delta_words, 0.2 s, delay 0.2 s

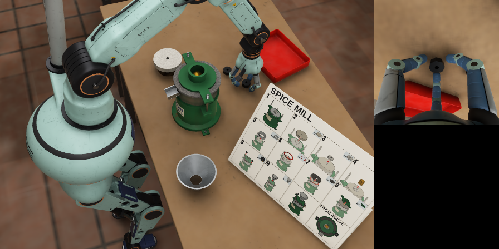R 217 1257 1077, 0 100 0, -53 0 85, 44, tips 0 -30 147, 26 15 146, -26 15 147. Base. Camera 1275, 0 82 58, 100 0 0

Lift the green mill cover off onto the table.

R left 1 up 51 near 1 open 33t500483500i514508500m486509500 B500500500
